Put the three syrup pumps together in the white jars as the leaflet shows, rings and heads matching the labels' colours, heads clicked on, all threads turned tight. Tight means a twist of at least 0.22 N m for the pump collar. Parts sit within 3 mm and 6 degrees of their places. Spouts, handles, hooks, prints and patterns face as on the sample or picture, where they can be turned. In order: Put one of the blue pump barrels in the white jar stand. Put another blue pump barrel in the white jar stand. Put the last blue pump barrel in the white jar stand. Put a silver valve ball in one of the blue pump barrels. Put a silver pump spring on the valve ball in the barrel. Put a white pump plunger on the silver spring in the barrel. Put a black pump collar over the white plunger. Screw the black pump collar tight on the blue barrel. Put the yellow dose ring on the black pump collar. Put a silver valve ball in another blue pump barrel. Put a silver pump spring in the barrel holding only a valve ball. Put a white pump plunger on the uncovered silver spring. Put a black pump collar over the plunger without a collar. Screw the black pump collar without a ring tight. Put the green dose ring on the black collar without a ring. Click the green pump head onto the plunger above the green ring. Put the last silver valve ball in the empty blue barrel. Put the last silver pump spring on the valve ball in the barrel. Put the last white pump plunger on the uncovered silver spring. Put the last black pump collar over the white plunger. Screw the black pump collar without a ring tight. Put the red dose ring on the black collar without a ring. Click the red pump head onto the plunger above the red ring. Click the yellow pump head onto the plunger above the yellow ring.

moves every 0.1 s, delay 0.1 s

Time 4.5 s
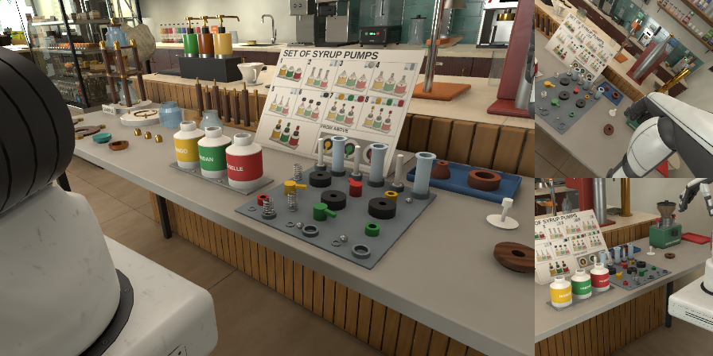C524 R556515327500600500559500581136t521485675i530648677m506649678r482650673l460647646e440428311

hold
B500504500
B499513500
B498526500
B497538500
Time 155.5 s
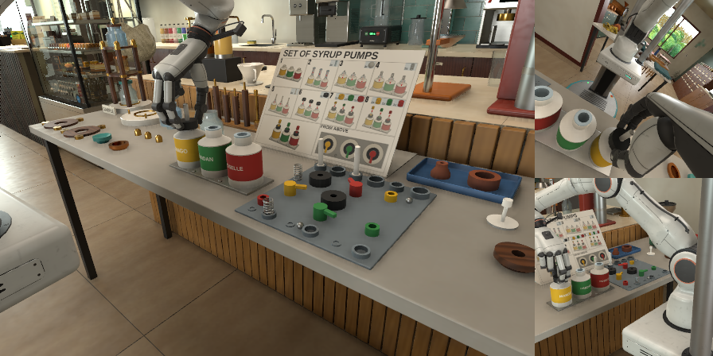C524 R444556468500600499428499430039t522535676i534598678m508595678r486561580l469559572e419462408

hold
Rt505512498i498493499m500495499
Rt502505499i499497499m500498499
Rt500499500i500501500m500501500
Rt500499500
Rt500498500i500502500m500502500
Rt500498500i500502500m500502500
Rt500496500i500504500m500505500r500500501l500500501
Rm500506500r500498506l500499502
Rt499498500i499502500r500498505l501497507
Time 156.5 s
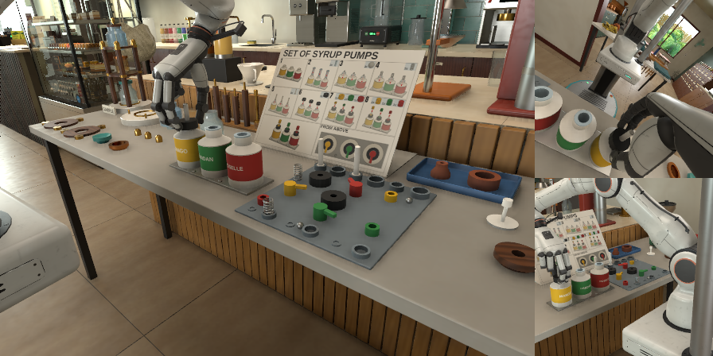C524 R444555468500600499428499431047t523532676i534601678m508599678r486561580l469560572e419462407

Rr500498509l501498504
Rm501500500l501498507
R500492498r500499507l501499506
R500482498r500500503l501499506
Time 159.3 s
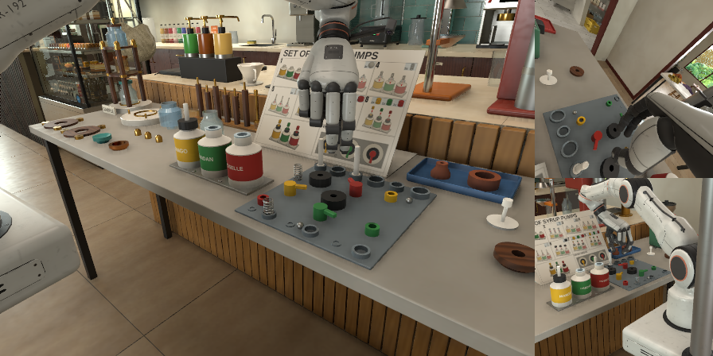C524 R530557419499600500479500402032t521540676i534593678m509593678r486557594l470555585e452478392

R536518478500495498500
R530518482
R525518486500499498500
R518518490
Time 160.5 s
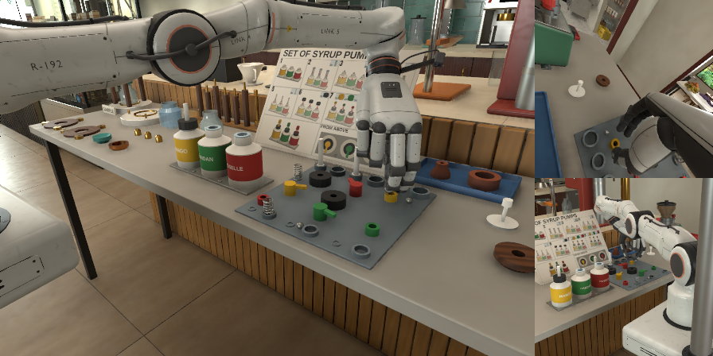C524 R555573405500600500488500401032t521540676i534593678m509593678r486557594l470555585e464508389

R498498501
R498498501
hold
hold
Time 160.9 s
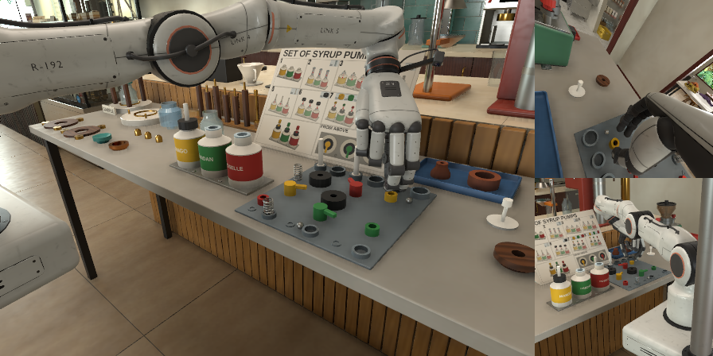C524 R555572406500600500488500401032t521540676i534593678m509593678r486557594l470555585e464509389

R498507499500499500500e499488499
R498514498
R499516498500499500500
R500514499
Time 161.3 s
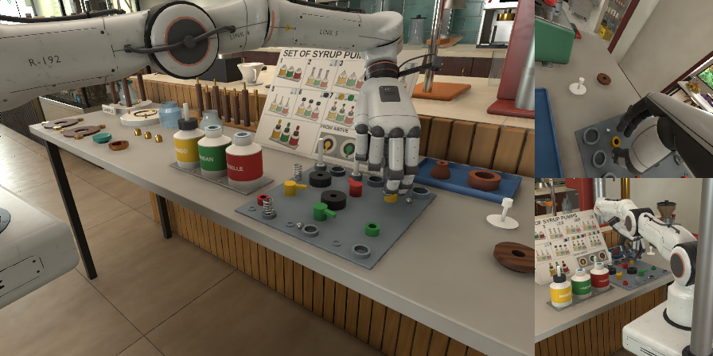C524 R555576406500600500489500401032t521540676i534593678m509593678r486557594l470555585e463506389

R499507499
hold
hold
Rt500502500i500499500m500496499
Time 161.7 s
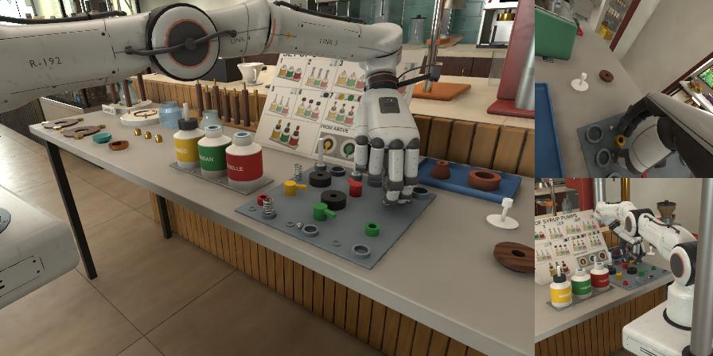C524 R555580405500600500489500401032t521540676i534593678m509593678r486557594l470555585e464506389

R499499500t500504500i500497500m500494499
Rt500504500i500497500
Rt500504500i500496500m500496500
Rt500503500i500496500m500496500
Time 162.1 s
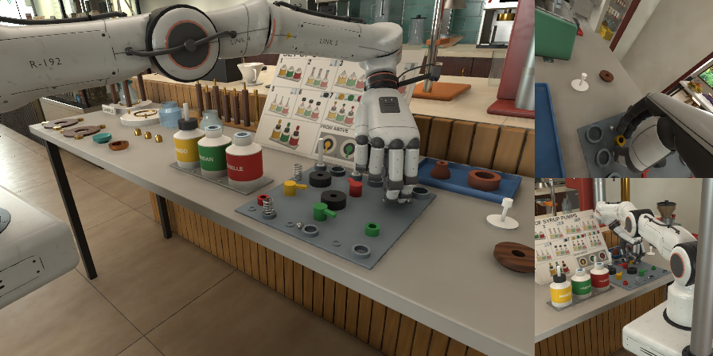C524 R555580405500600500489500401026t521542676i534591678m509589677r486557594l470555585e464507389

Rt500503500i500496500m500496500
Rt500504500i500496500m500496500
Rt500499500i500496500m500501500
Ri500496500m500501500
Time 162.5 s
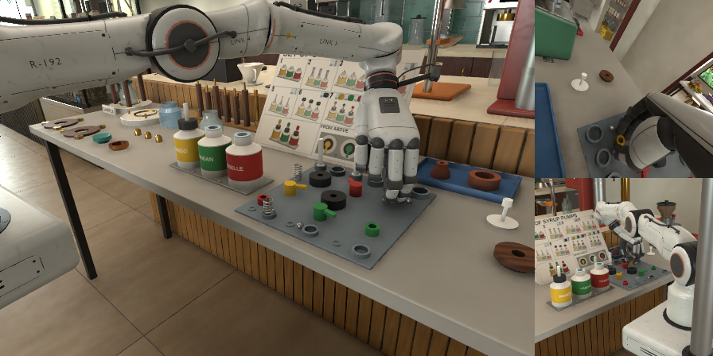C524 R555580406500600500489500401017t522546677i534585678m509584678r486557594l470555585e464507389

Ri500496500
Rt500505499i500500499m500497499r500500499l500500499
Rt500509498i499499499m500496499r500500496l501500496
R498497500t500507498i499500499m500497499
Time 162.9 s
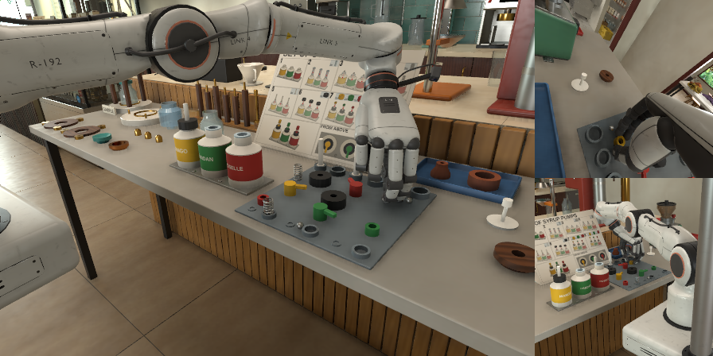C524 R555580406500600500489500401018t521544677i534582678m509585678r486557594l470555585e464507389

R497490500501501500500t500505499i499498499r500500496l501501496
R495482502t501505499i500497499m500496498r500500496l501501496
R489477506t501507498r500500496
R482478510500499500500t501507498r500501496l500501497
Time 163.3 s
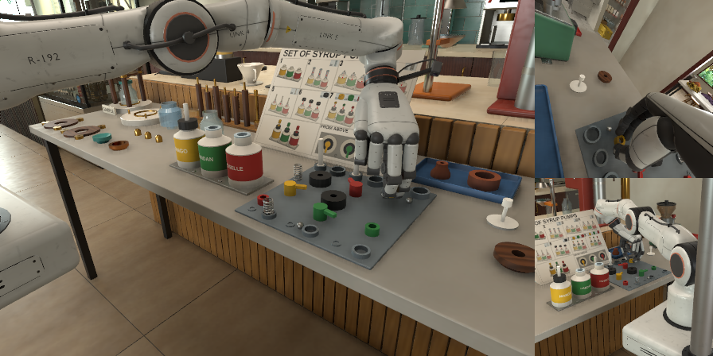C524 R554576406500600501488501401015t521547676i533583677m509584677r486557588l470556580e463503389

R478478512499497500500t500508498i499497499r500501496l500501497
R470476516499495500500t500508498i499496499m499495499r499501496l500501497
R463474521500492500500t501510498i499495499m499495498r499501496l500501497
R458473524500490500500m500494498l500501497
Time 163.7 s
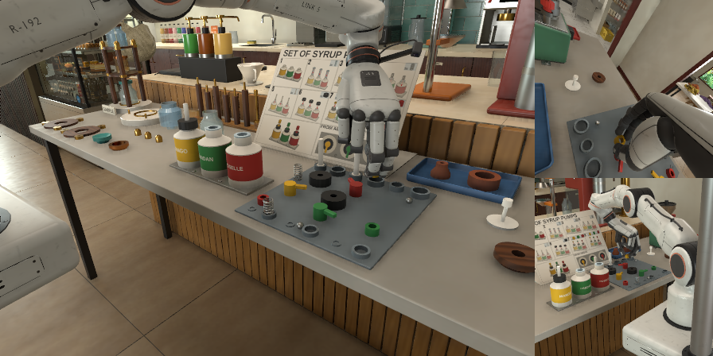C524 R547568410500600500491500400014t521548676i534583677m509584677r486558584l470557576e456483390

R457476524500488501500m500495498r500502498l500501498
R458479524500486501500r500502498
R459480524499484501500t501510497
R458480525499483501500
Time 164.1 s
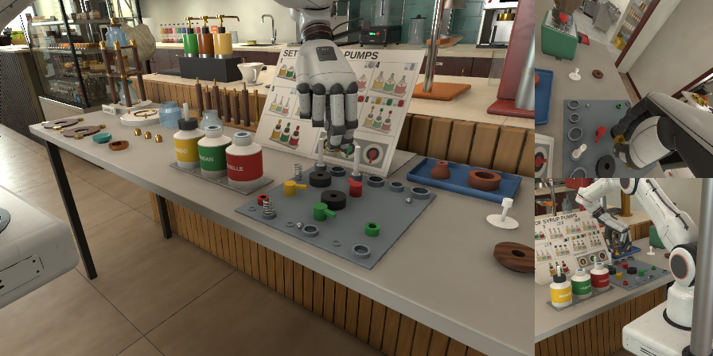C524 R527556421500600501511501401013t521548676i534583678m509583677r486560580l469559573e441462390

R460482523500483501500
R460483523500483501500
R460483523500483500500
R462484523500483500500
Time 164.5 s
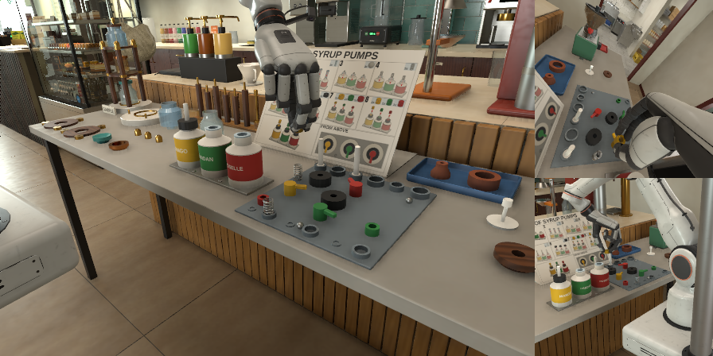C524 R508549432500600500537500407013t522549676i534583678m509583677r486560580l469559572e426448389

R461485522500483501500
R460486523500483501500
R460486524500483501500
R458485525500484501500
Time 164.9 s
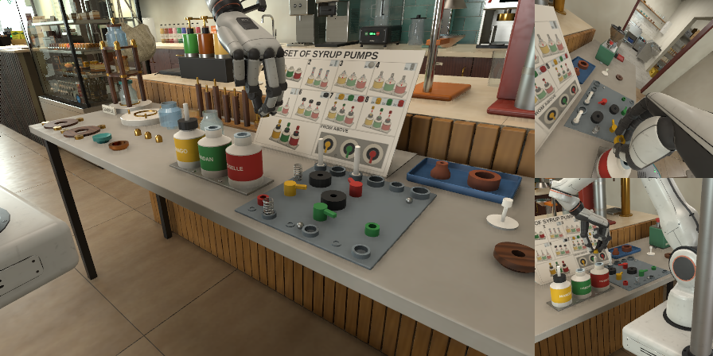C524 R493543440500600500557500418013t522549676i534583678m509583677r486560580l469559572e413440385

R457486525501484501500
R456487525501485501500
R455488526500487501500
R456490526500489501500
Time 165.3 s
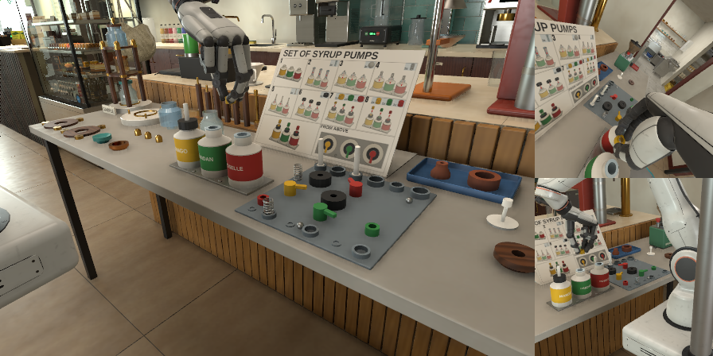C524 R472537452500600500578500437013t522549676i534583678m509583677r486560580l469559572e402435381

R457493525501492501500
R458498524501495501500
R461502523501497501500
R473507516500498501500
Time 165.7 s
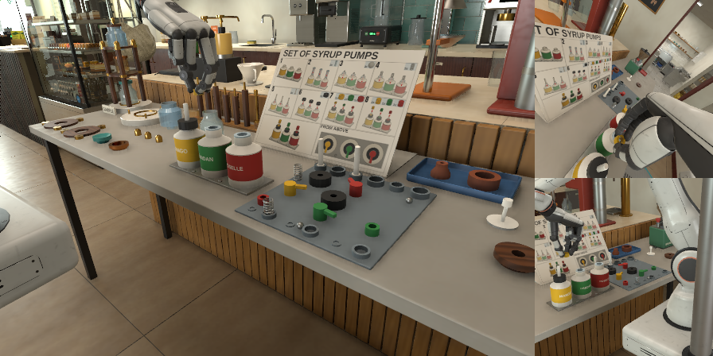C524 R452534463500600500585499448013t522549676i534583678m509583677r486560580l469559572e396435382

R487510508
R496507502
R499502499t500507498m500496498r499501499
Rt500505499i499496499m500497499
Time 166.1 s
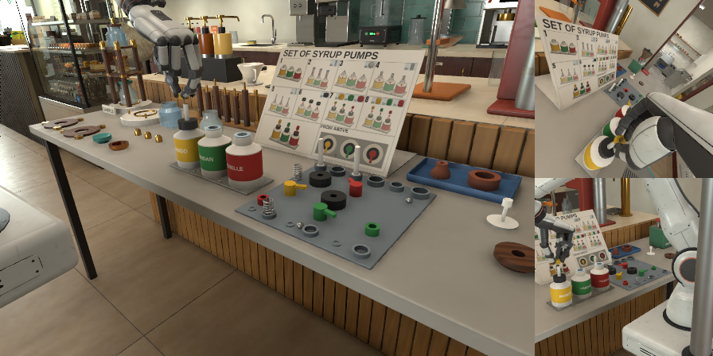C524 R444537468500600499586499449013t522549676i534583678m509583677r486560580l469559572e394436386

hold
Rt500506498
hold
R501500498
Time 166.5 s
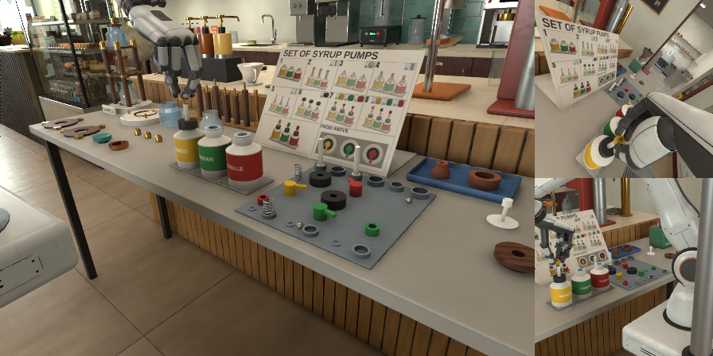C524 R444537467500600499586500449014t521548676i534582678m509583677r485561579l469559572e394436385

R501500497
hold
hold
hold
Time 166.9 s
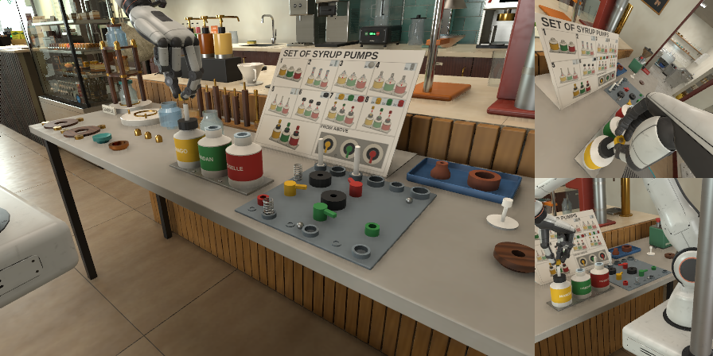C524 R444538467500600499586500449013t521548676i534582678m509583677r485561579l469559572e394436385

R501500499
R501502499
R501504499
R500505498
R500505498
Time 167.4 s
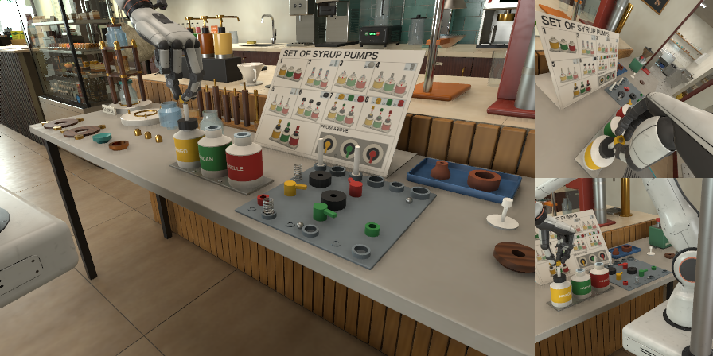C524 R445539467500600499586500449013t521548676i534582678m509583677r485561579l469559572e394436386

R500504499500500500500
R501504499
R500504499
R500504499
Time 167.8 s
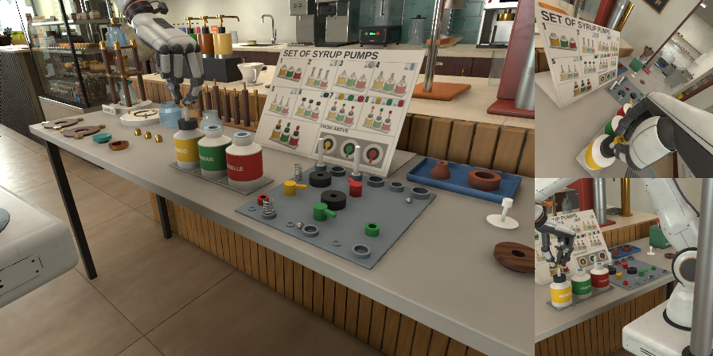C524 R445541467500600499586500449013t521548676i534582678m509583677r485561579l469559572e395437387

R500504499
R500504498
R500504498
R500505499
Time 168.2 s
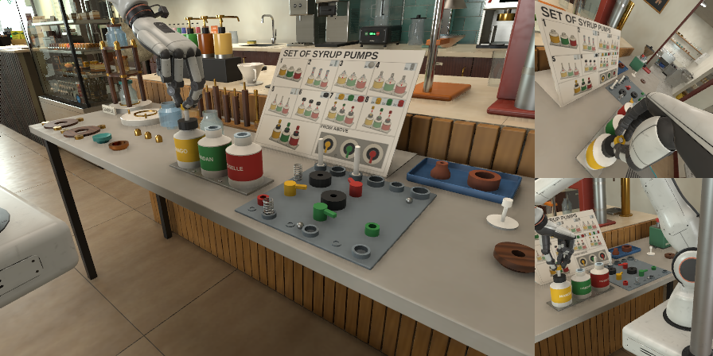C524 R445544467500600499586500449013t521548676i534582678m509583677r485561579l469559572e395437387

R500505499
R500505498
R500504498
R500504499
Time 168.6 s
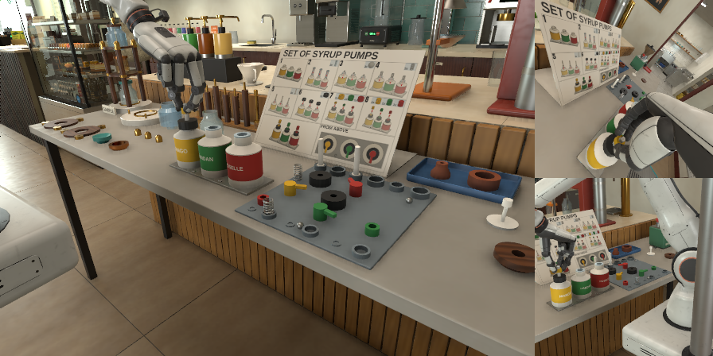C524 R445546467500600499586500449013t521548676i534582678m509583677r485561579l469559572e395438388

R500504499
R500504499
R500504499
R500504499
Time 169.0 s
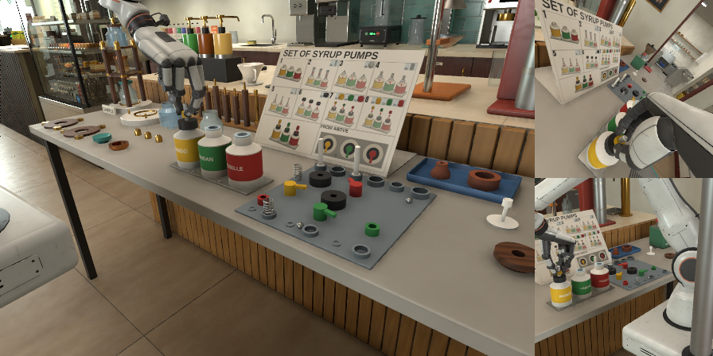C524 R445548467500600499586500449013t521548676i534582678m509583677r485561579l469559572e395438389

R500504498
R500503498
hold
hold
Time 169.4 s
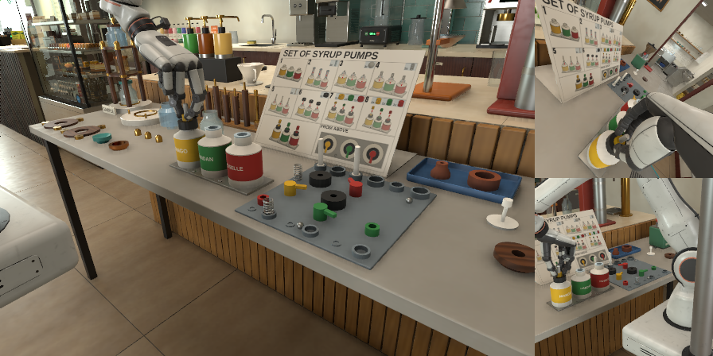C524 R445550467500600499586500449013t521548676i534582678m509583677r485561579l469559572e395439390

Rt501505499i499497499m500498499
Rt500502500i500499500m500499500
Rt500499500i500501500m500501500
Rt500499500
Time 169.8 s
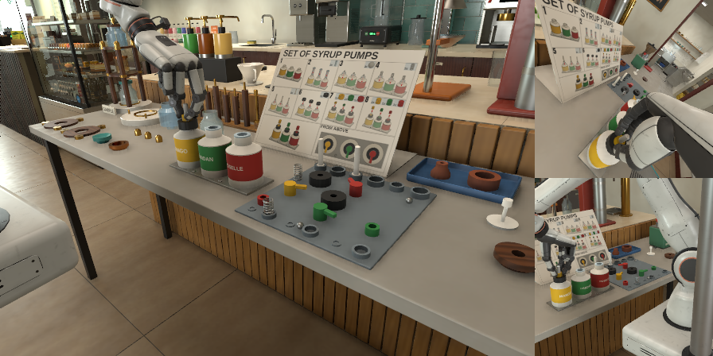C524 R445550467500600499586500449014t521547676i534583678m509583678r485561579l469559572e395439390

Rt500498500i500502500m500502500
Rt500498500i500503500m500503500
Rt500496500i500504500m500505500
Rt500498500i500505500m500505500r500499502l500499502
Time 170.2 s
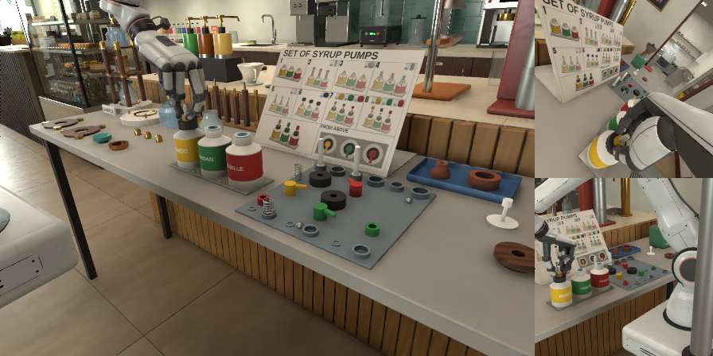C524 R445550467500600499586500449020t521544676i534586678m509586677r485561579l469559572e395439390

Rt501499500i500504500r501495505l501496504
Rr500498508l500499506
R500498499r500499505l501499504
R500494499r500500503
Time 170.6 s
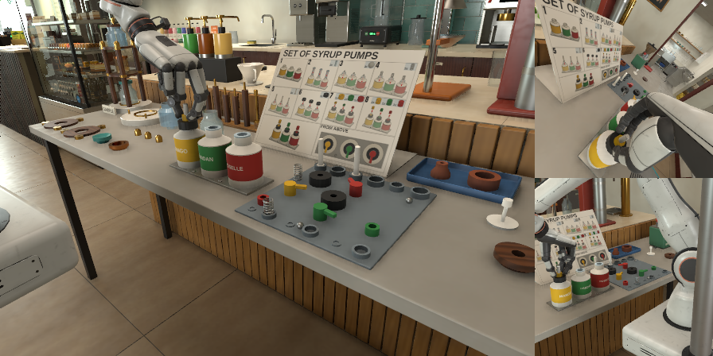C524 R445550467500600499586500449026t521543676i534590678m509590677r486557585l469556577e395439390

R500488499r500500503l501500502
R500482498r500500503l501500502
R500478498r500500503l500500502
R500480499r500500503l500500502
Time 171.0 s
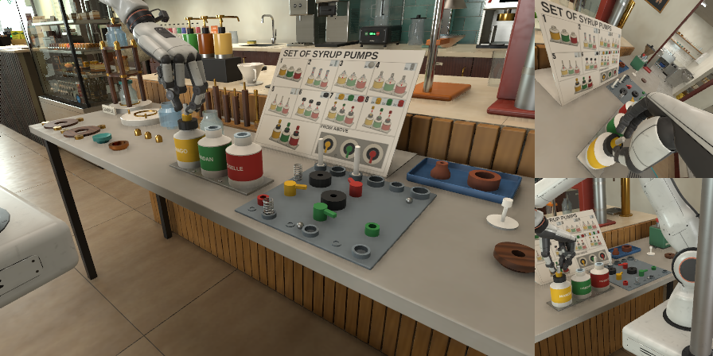C524 R445545467500600499586500449026t521543676i534590678m509590677r486557590l469556580e395438388

R500486499r500500503l500500502
R500493499r500500503l501500502
R501497499l501500502
hold
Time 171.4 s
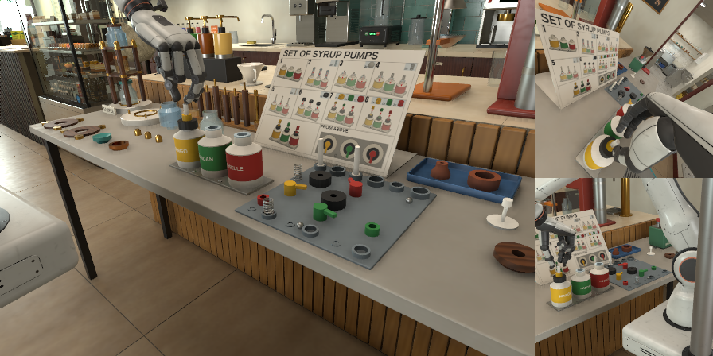C524 R445540467500600499586500449026t521543676i534590678m509590677r486557593l469556583e394436386

Rl501499501
Ri500501500
Rt500495501i500508502m500497498
Rt499478503i497526504m499481482
Rt499459502i494542502m499471457
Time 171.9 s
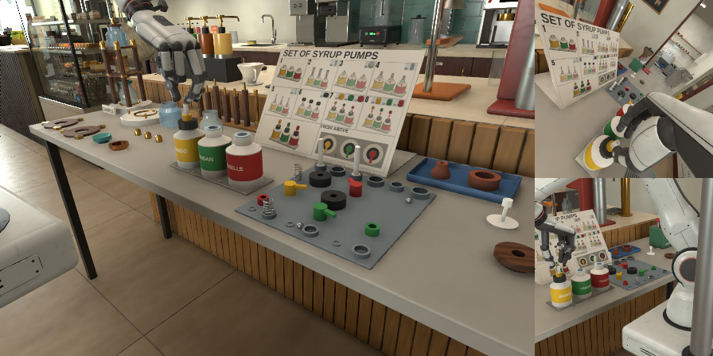C524 R445540467500600499586500449028t521542677i534593678m509589677r486557594l470555584e395437386

Rt501455499i491544497m500480446
Rt501464495i492530494m501494457
Rt501481496i494514496m501499478
Rm501498491
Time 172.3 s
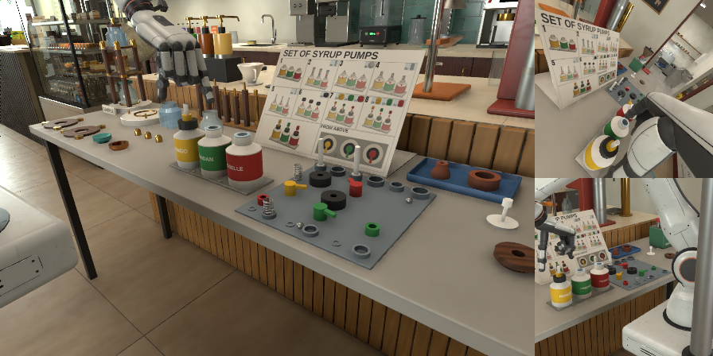C524 R445540467500600499586500449093t522489676i524644678m508562615r486557594l470555584e395437386

Rm501500493
Rm500501495
hold
hold
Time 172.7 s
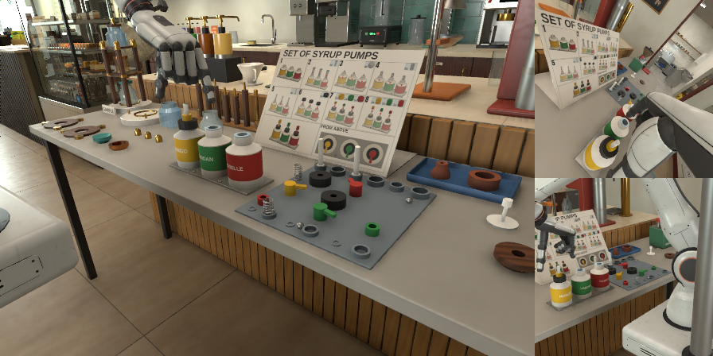C524 R445540467500600499586500449100t522484675i522648676m509562606r486557594l470555584e395437386

hold
R506496495t500502501i500491502
R515494490500501500500t500508502i500485502
R527496482t500512501i500483501
R536500476t500513501i500488500
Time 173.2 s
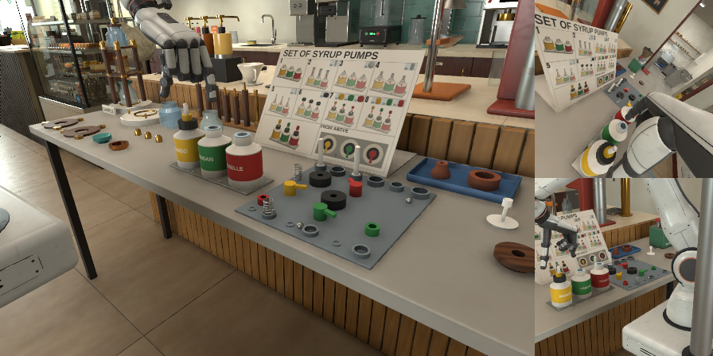C524 R449538465500600499586500448089t522489676i522636678m509562606r486557594l470555584e395436385

R542503472i500488500
R543505471i500487500
R543508471t499503498i499488500
R543508472t500509499i500488492
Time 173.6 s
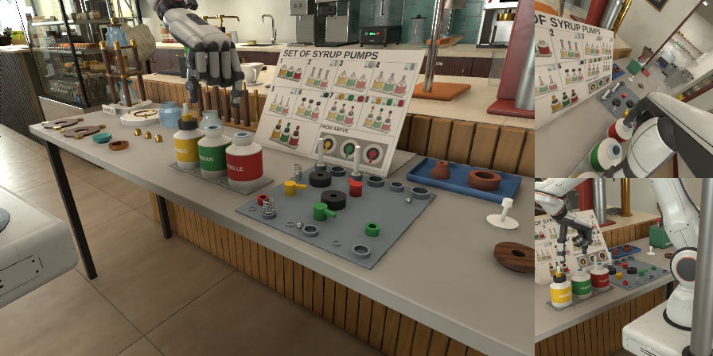C524 R466540455499600499586501448070t522500677i522621678m509562606r486557594l470555584e400435380

R543509471t500511500i500488485
R543509471t500512500i502488480
R542510472t500512500i502490487
R542510473t500511496i502490494
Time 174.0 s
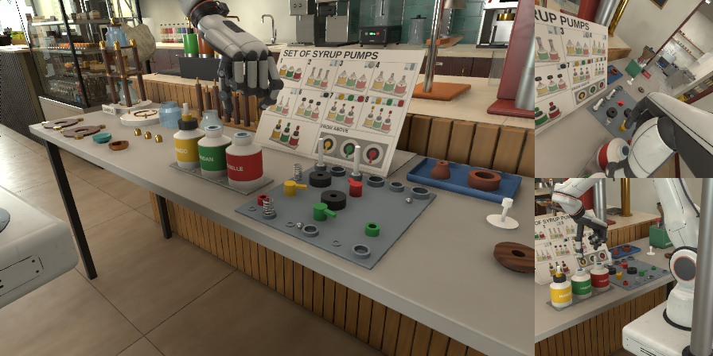C524 R487545443498600499586501448046t521514677i523601659m509562606r486557594l470555584e406435378

R543511472t500510491i501490499
R543511472t501511483i501495500
R543513472t502511482i501495500
R542513473t502509488i501496500
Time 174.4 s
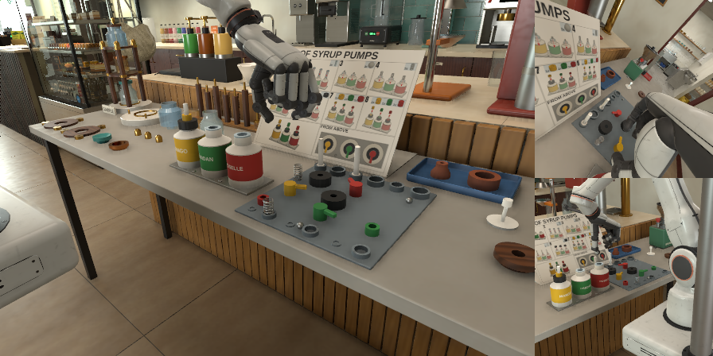C524 R507550432498600499586501449025t523530663i525592657m509562606r486557594l470555584e414437377

R541513473t501508495i500496500
R542513473t501507499
R541514473t501506500
R542515472t500504500
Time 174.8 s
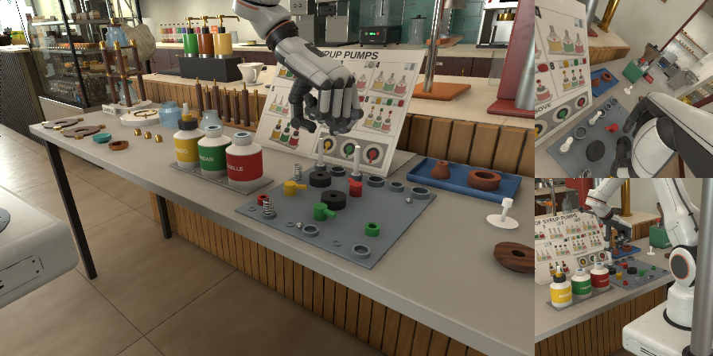C524 R526556421498600499586501448013t524540655i525588657m509562606r486557594l470555584e424441377

R541516473501500498500t500503500
R541517473t500501500
R541518474t500501499i500497499m500500499r500500499
R539520475t500502500i500499500m500501500r500500499
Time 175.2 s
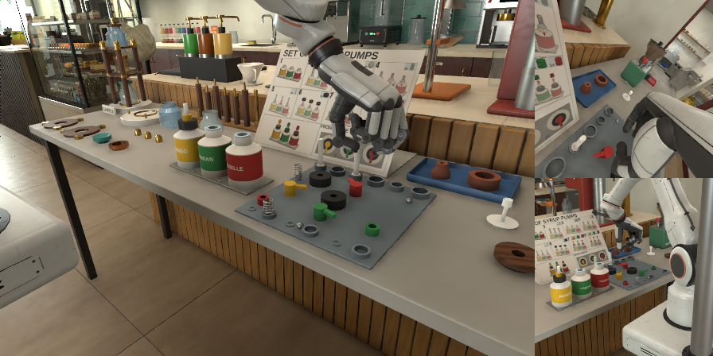C524 R544564410498600500586502449010t525543655i525588657m509562606r486557594l470555584e435448376

R537523477t500502499i500498499m500501500
R532524480t500502500i500501500m500500501r500500501
R522521486
R511516493
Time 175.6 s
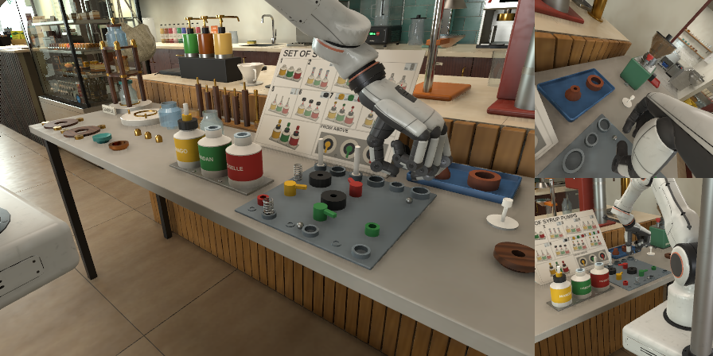C524 R559573402498600500586502449008t525545654i525587656m509562605r486557594l470555584e447457375

R503508497
R500502500
hold
hold
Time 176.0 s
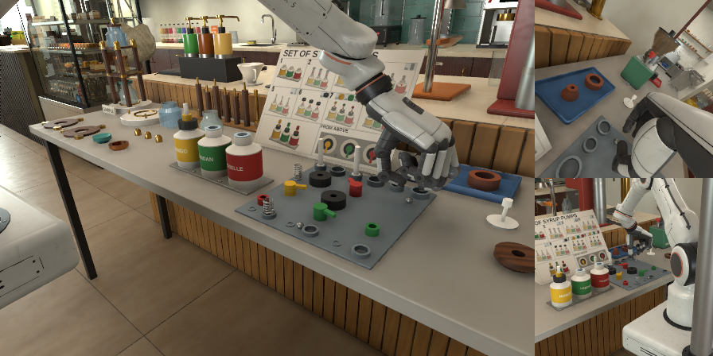C524 R562577400499600500586501448007t525546655i525588657m509562606r486557594l470555584e450461375

hold
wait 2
R498498501
hold
hold
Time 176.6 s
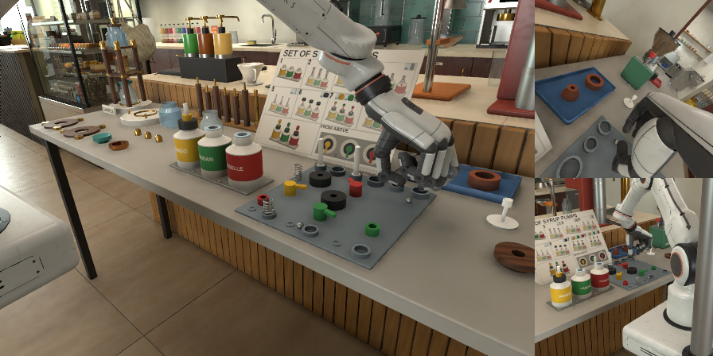C524 R562578400500600500586500448007t525546655i525588657m509562606r486557594l470555584e450460375

hold
R499500500
R499502500500499500500
R499504499
R499505499
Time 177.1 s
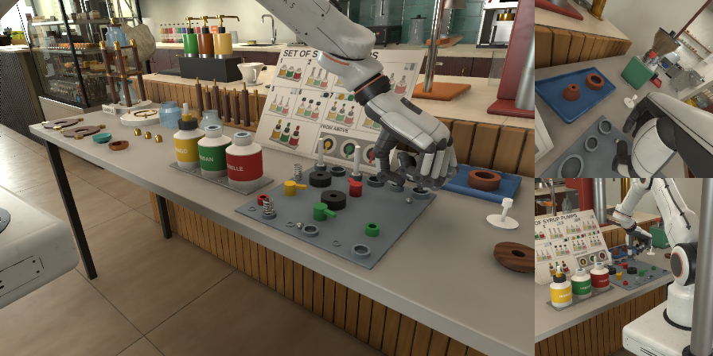C524 R562578400500600500586500449007t525546655i525588657m509562606r486557594l470555584e450461375

R499504499
R499503499
R499504499
R499504500
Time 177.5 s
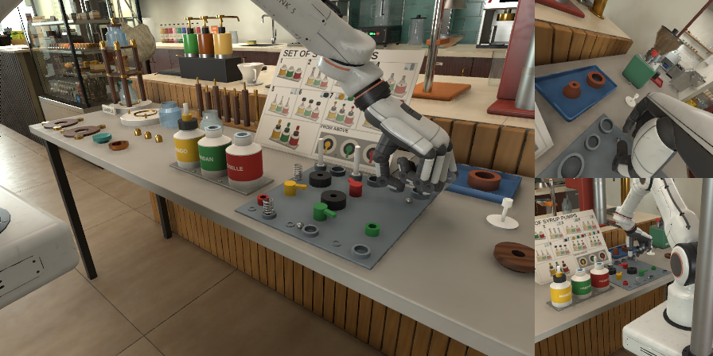C524 R562580400499600500586500449007t525546655i525588657m509562606r486557594l470555584e451462375

R500504500500499500500
R500503500
R499504499
R499504500
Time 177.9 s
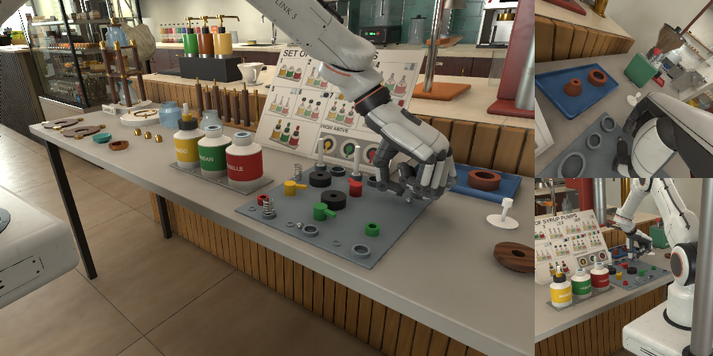C524 R562583400499600500587501450007t525546655i525588657m509562606r486557594l470555584e451463375

R499504500
R499504500
R499504499
R499504499
